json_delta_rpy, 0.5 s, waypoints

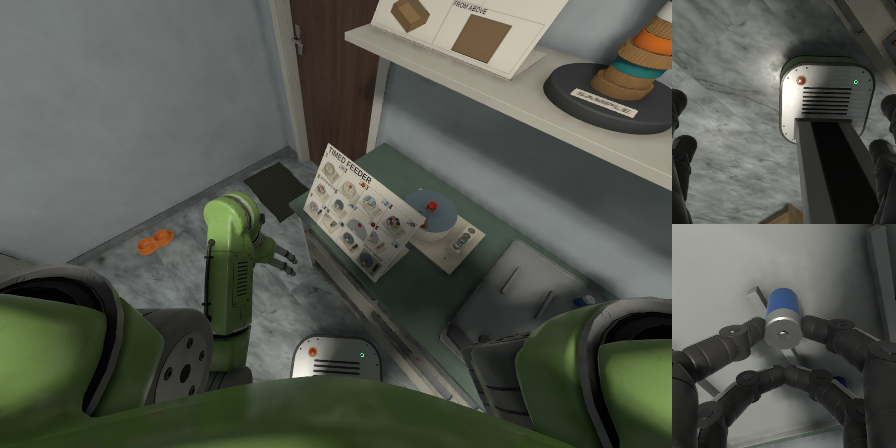R 219 -717 67, 6 -16 -98, 93 36 0, 19, tips 18 -17 146, 18 17 146, -18 5 141, -18 -5 141. L 325 211 180, 0 0 -100, 0 -100 0, 126, tips 18 74 147, 18 -74 147, -18 -74 147, -18 74 147. Base. Camera 100 1 781, 53 3 -85, 6 -100 0

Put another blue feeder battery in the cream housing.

{"right": {"position": {"x": 80.7, "y": 57.4, "z": 31.8}, "rotation": {"roll": 0.0, "pitch": 0.2, "yaw": 1.6}, "grip": 0.03, "thumb": {"thumb_x": 0.0, "thumb_y": 22.6, "thumb_z": -9.9}, "index": {"index_x": 0.0, "index_y": -31.0, "index_z": -15.9}, "middle": {"middle_x": 0.0, "middle_y": -17.9, "middle_z": -9.0}, "ring": {"ring_x": 0.0, "ring_y": 18.5, "ring_z": -9.0}}, "left": {"position": {"x": -0.2, "y": 0.3, "z": 0.0}, "rotation": {"roll": -0.1, "pitch": 0.0, "yaw": 0.0}}, "base": {"forward": 0.1, "left": 0.1, "turn_left": 0.0}}
